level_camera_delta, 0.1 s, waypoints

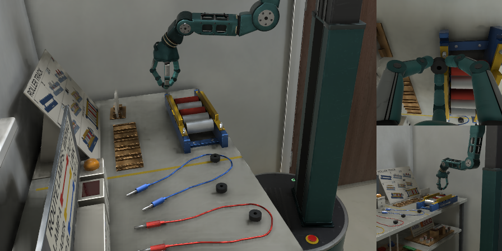R -109 495 1297, -9 100 1, 92 9 -38, 24, tips 0 -20 152, 17 10 152, -18 10 152. Base. Camera 603, -2 46 89, 100 5 0

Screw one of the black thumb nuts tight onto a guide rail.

R506515504500499490485t500510496i488493494m512493494 B500500500
